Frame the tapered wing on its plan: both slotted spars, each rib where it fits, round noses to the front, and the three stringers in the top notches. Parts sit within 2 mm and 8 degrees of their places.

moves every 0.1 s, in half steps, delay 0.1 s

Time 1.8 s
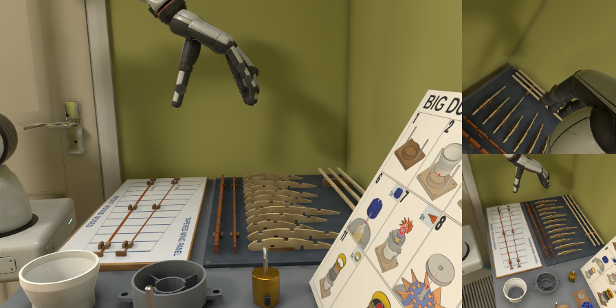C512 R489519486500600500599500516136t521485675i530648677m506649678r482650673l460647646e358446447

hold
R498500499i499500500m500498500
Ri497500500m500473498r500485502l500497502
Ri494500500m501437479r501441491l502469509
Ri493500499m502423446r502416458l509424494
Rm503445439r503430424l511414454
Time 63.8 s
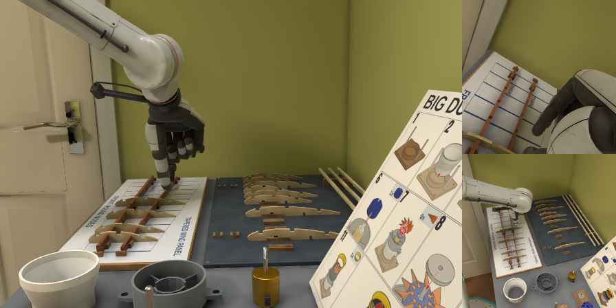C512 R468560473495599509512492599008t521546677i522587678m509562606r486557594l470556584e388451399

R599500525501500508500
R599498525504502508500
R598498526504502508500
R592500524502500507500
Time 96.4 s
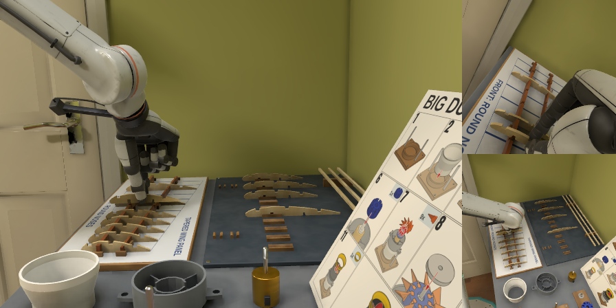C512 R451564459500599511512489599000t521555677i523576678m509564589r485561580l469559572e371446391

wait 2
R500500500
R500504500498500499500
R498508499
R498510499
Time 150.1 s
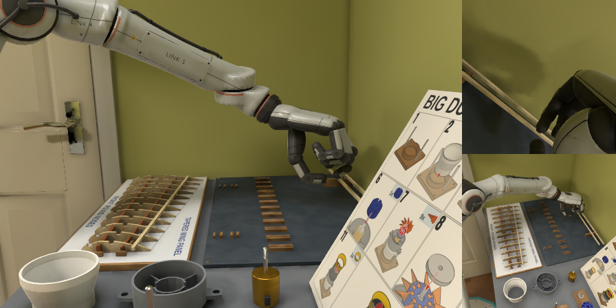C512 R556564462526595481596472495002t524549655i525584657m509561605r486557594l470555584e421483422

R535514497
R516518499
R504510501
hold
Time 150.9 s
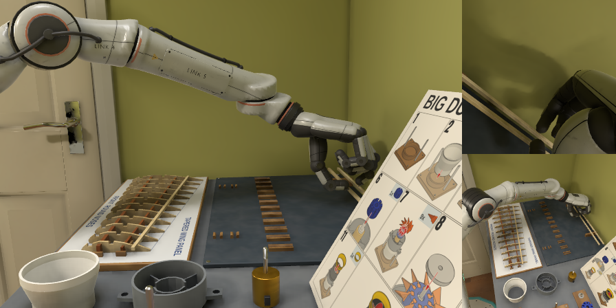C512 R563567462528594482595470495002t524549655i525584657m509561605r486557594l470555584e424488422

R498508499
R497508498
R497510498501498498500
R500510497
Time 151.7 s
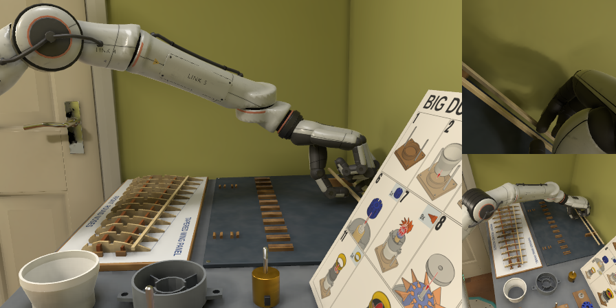C512 R563571462529594483595470496002t524549655i525584657m509561605r486557594l470555584e425489422

hold
Rt500503500i500497500
Rt500505500i501494500
Rt500505500
Rt500504500i501494500
Rt500504500i500495500
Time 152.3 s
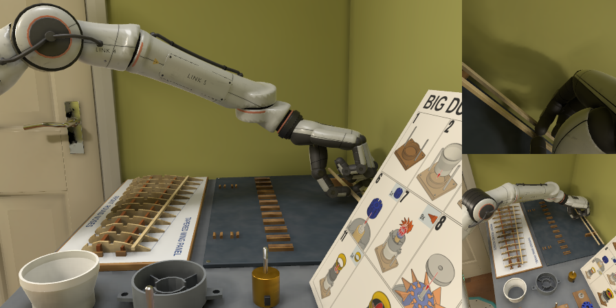C512 R563571462529594483595470496000t524555655i526578657m509561605r486557594l470555584e425489422

Rt500499499i500499499
Rt500501498i500498498m500500499r500500499
Rt501502497i501497497m500500496r500500496l501501497
Rt501503499m500499495l501501496
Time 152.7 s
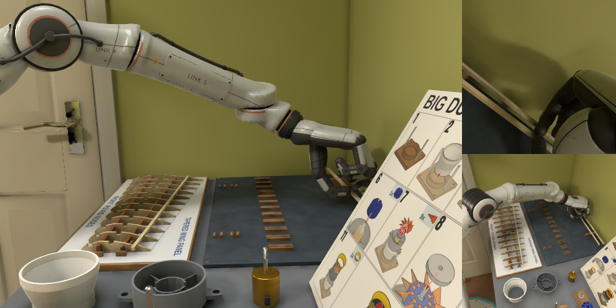C512 R563571462529594483595470496000t524554654i526577656m509562604r486557592l470555583e425489422

R500486497m500500495r500500496
R497472498i500498499m500500495r500500496l500501496
R484458498m500500496r500501496
R468452499m500500496r500501496l500501497
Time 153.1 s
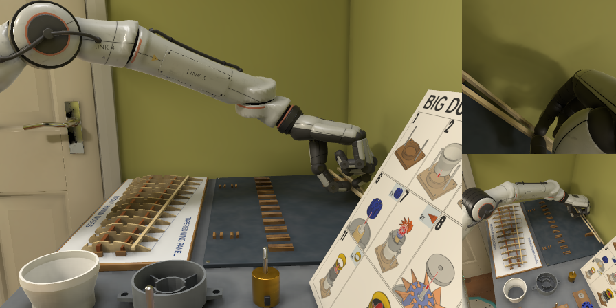C512 R561566462529594483595470496000t525555655i526576656m509561598r486557587l470557578e423486422

R441462498502502504500
R413480499502502507500m500501498r500502498
R400492499502502507500
R396496499504502508500
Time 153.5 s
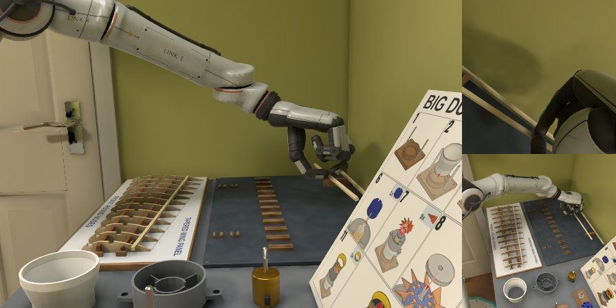C512 R545561462527595484596472494000t525555655i526576656m510562595r486559584l469557577e412472419

R398498498504504511500
R397500497503504512500
R398500498503502512500
R398498498505502514500
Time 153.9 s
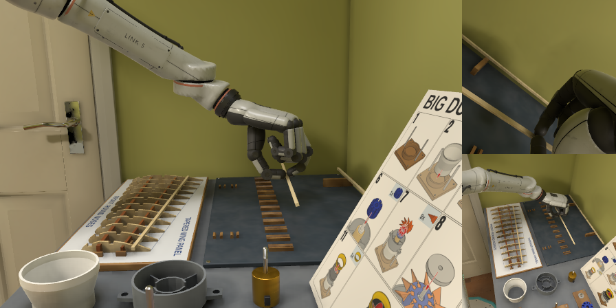C512 R522561462521597487597478492000t525555655i526576656m510562595r486560584l469557577e399461415

R397498497505504514500
R397498497505504514500
R397498500505502514500
R398498498503502512500
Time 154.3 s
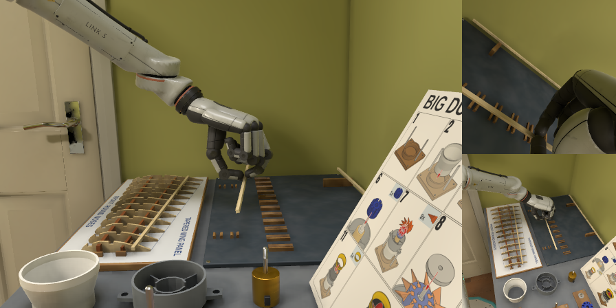C512 R500561462514599491598485489000t525555655i526576656m510562595r486560584l469557577e386453410

R396500499503504512500
R398498498504502511500
R400498499504502511500
R400500499504502511500
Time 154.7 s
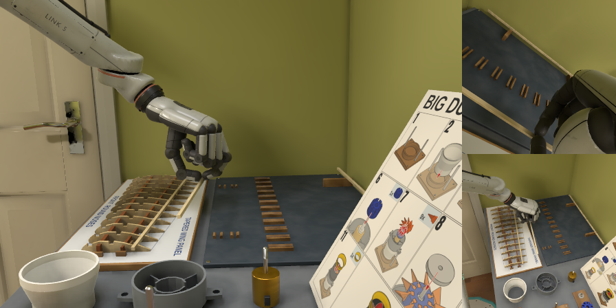C512 R477561462508599494599491487000t525555655i526576656m510562595r486560584l469557577e374448403

R398500498503502510500
R401500498501502508500
R414502500
R434508500
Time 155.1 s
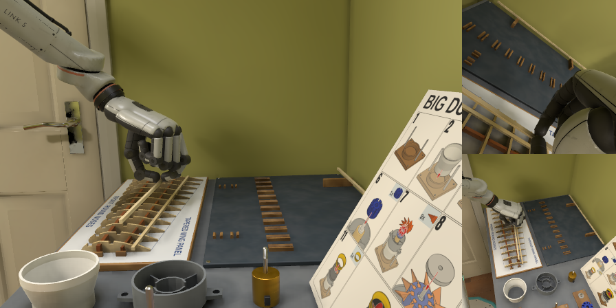C512 R456561463505600495599495486000t525555655i526576656m510562595r486560584l469557577e364445396

R458514499
R478518499
R492512501
hold
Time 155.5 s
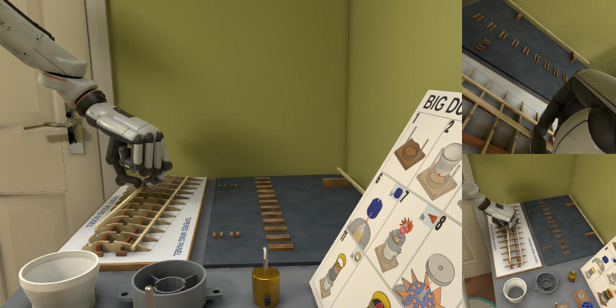C512 R450564463504600495599496486000t525555655i526576656m510562595r486560584l469557577e363445395

R500498497500500503500
hold
hold
R500500500
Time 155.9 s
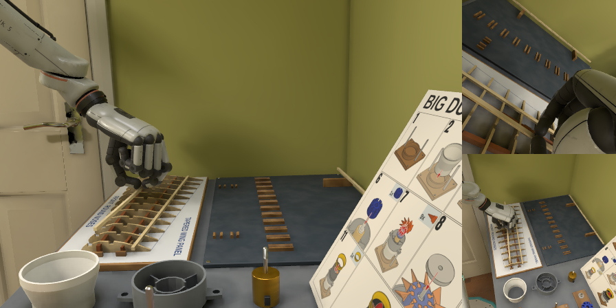C512 R450564463502600495599497486000t525555655i526576656m510562595r486560584l469557577e363445395

R496502499500496500500
R491504498500494500500i500498500l501501499
R490504497500494500500t499503498
R493506500500494500500
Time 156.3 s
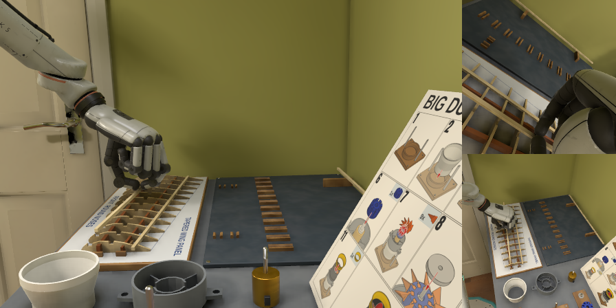C512 R448566463502600495599497489000t524555655i526576657m510562595r486560584l470558576e363445394

R496506499500492500500
R498508499
R502508497500498500500
R504508498
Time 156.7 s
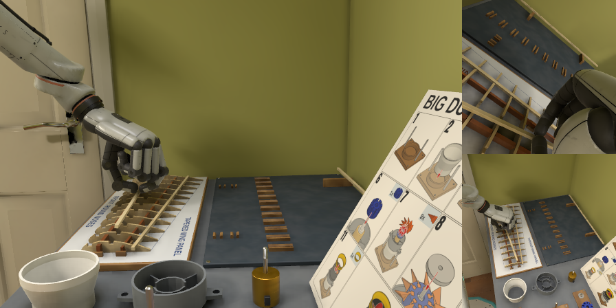C512 R448567463503600495600497493000t523555654i526577657m510562595r486560584l470558576e363445395

R507508498
R507508498
R504508498498498499500
R503506500498496499500
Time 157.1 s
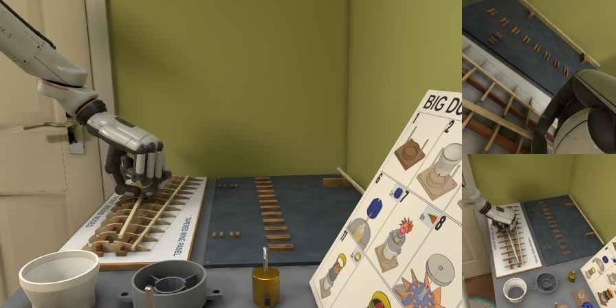C512 R449569463503600494600497494000t523555654i526577657m510562595r486560584l470558576e364445396

R502506497503498500500
R504506495504500501500
R502506497506500502500
R501506498503500502500
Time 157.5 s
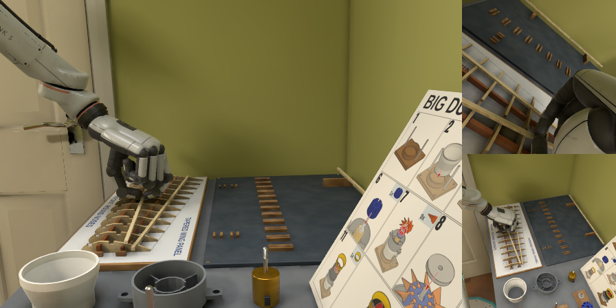C512 R450571463502600497600498495000t523555654i526577657m510562595r486560584l470558576e365445396

hold
R500498497498500499500t502503500i501497499
hold
hold
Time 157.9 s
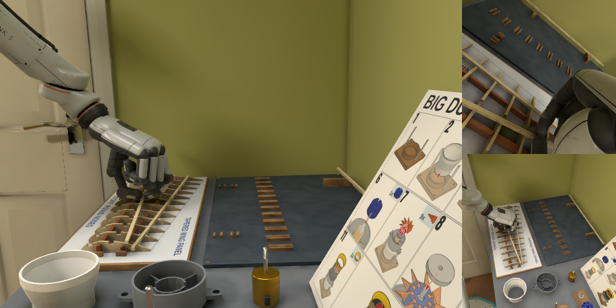C512 R450571463502600496600498495000t524555654i527576657m510562595r486560584l470558576e364445396

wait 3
R498498499
R498494499501502498500
R498494499501514498500
R500494497500524497500
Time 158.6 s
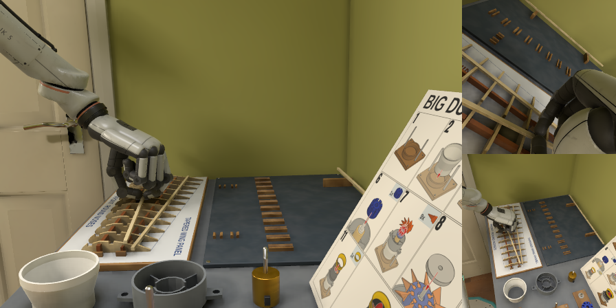C512 R450570463503600497600497493000t524555655i527576657m510562595r486560584l470558576e364445396

R500496500498518499500
hold
hold
hold
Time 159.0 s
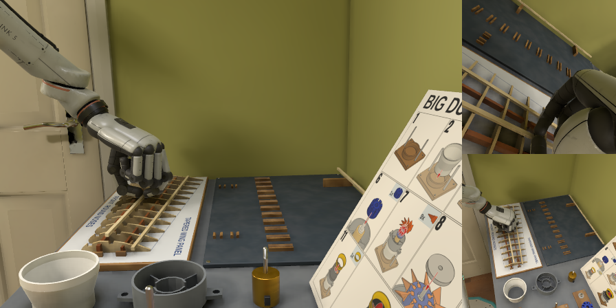C512 R450570463503600496598496482000t524555655i527576657m510562595r486560584l470558576e366446398

hold
R500498497499502502500
R500496497496504502500
R500498497
R500502497498498499500
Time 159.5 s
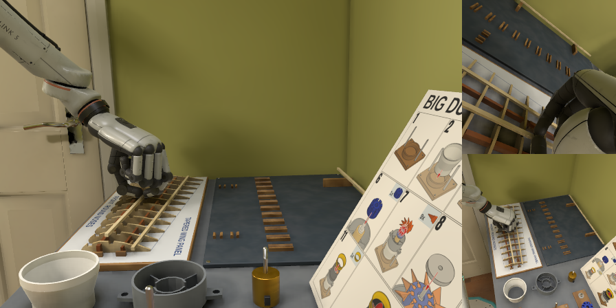C512 R450569463502600494598497481000t524555655i527576657m510562595r486560584l470558576e366446399

R500506497500498500500
R500508497504500501500
R501506498
R501504496503500502500
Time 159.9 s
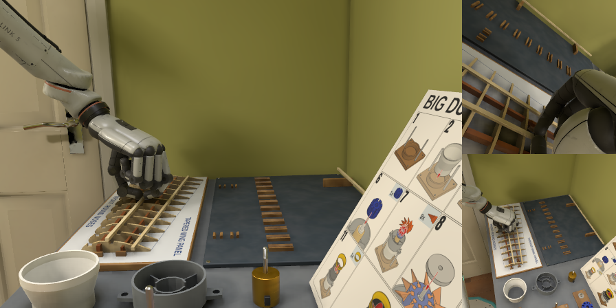C512 R450571463502600495598497481000t524555655i527576657m510562595r486560584l470558576e366446399

R500504497
R500500497502500501500
hold
hold
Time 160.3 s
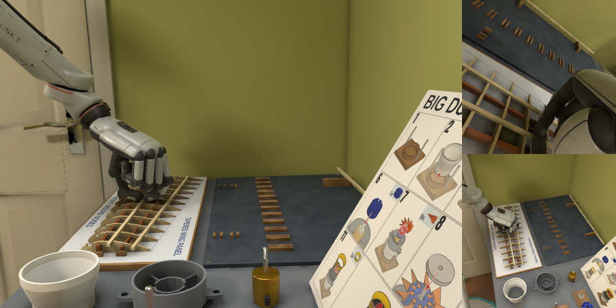C512 R450571463501600496598499481000t524555655i527576657m510562595r486560584l470558576e366446399

Rt501502499
Rt500501500i500499500
R498496499t500499500i500501500
R498492499t500498500i500502500
R500484497t500497500i500503500
